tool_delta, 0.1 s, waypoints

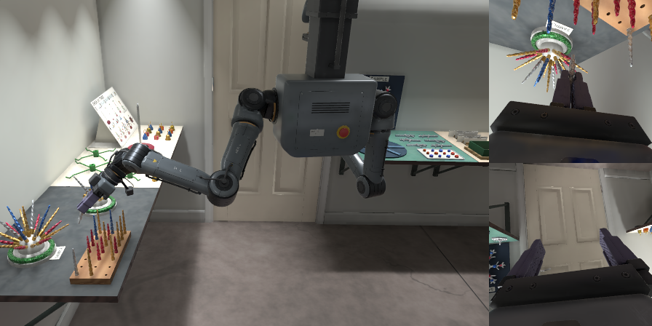R 377 682 1940, -23 63 75, -95 3 -32, 94. L -512 658 1151, -65 67 -34, 40 -7 -91, 10. Base. Camera 1594, 1 39 92, 100 -3 0

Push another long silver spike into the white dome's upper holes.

R500500500500501500500 L489448497500499501490
